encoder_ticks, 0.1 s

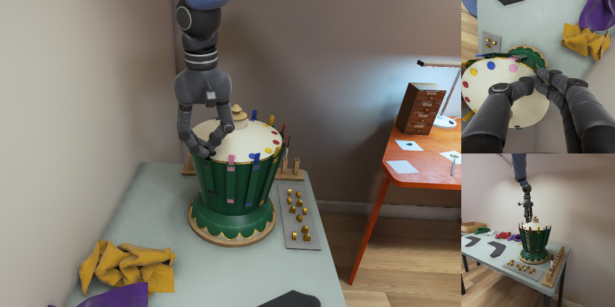R joints 121 -3 -120 87 -65 31 129, 759 172 286, 1 -7 -100, 66 75 -4, 0, tips 0 -7 176, 15 7 178, -15 6 176. Torso joints 719. Base. Camera 371 604 619, 51 -69 -52, -79 -61 3
3421,2014,687,3043,1313,2401,3520,0,0,-7,176,15,7,178,-15,6,176,719,0,0,2048

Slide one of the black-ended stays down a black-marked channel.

3417,2014,686,3043,1314,2396,3521,0,0,0,173,15,-1,174,-15,3,175,719,0,0,2048
